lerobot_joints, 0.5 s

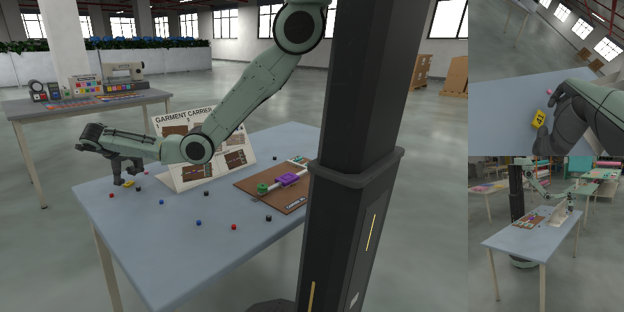R joints -39 34 64 -40 -104 94, 625 265 877, 1 -4 -100, 44 -90 4, 29, tips 22 23 129, 22 90 130, 8 52 89, -13 48 80. Torso joints 691. Base. Camera -352 610 1387, 67 -62 -40, -68 -73 0
{"j1.pos": -38.5, "j2.pos": 34.0, "j3.pos": 64.3, "j4.pos": -39.5, "j5.pos": -104.5, "j6.pos": 94.5, "grip.pos": 25, "thumb_x.pos": 21.8, "thumb_y.pos": 22.6, "thumb_z.pos": 128.6, "index_x.pos": 22.1, "index_y.pos": 89.5, "index_z.pos": 130.2, "middle_x.pos": 8.4, "middle_y.pos": 52.1, "middle_z.pos": 89.0, "ring_x.pos": -13.3, "ring_y.pos": 48.4, "ring_z.pos": 79.7, "t1.pos": 691.4, "forward.pos": 0.0, "left.pos": 0.0, "turn_left.pos": 0.0}

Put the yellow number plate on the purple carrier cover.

{"j1.pos": -38.1, "j2.pos": 34.8, "j3.pos": 60.6, "j4.pos": -38.9, "j5.pos": -102.2, "j6.pos": 96.8, "grip.pos": 25, "thumb_x.pos": 21.0, "thumb_y.pos": 22.2, "thumb_z.pos": 129.1, "index_x.pos": 22.1, "index_y.pos": 89.6, "index_z.pos": 130.1, "middle_x.pos": 8.4, "middle_y.pos": 52.1, "middle_z.pos": 89.1, "ring_x.pos": -13.3, "ring_y.pos": 48.4, "ring_z.pos": 79.8, "t1.pos": 691.4, "forward.pos": 0.0, "left.pos": 0.0, "turn_left.pos": 0.0}
